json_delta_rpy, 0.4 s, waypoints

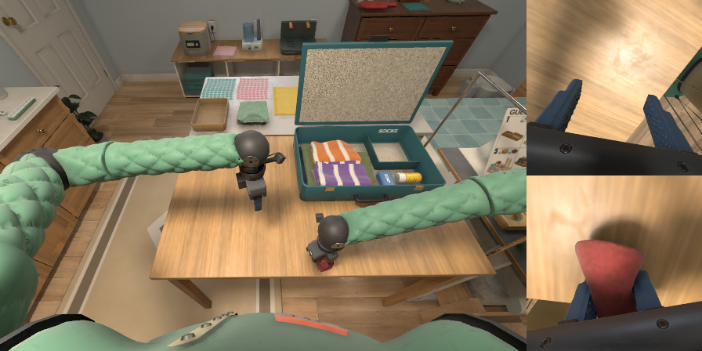R 390 -209 816, 0 0 -100, 38 -92 0, 32. L 507 15 1022, 0 0 -100, -96 -27 0, 71. Base. Head 0 52. Camera 121 -19 1620, 62 1 -79, 0 -100 -1

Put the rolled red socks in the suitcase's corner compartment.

{"right": {"position": {"x": 0.2, "y": 0.0, "z": 0.1}, "rotation": {"roll": 0.1, "pitch": 0.2, "yaw": 0.0}, "grip": 0.24}, "left": {"position": {"x": 0.0, "y": 0.1, "z": 0.0}}, "base": {"forward": 0.0, "left": -0.1, "turn_left": 0.0}}
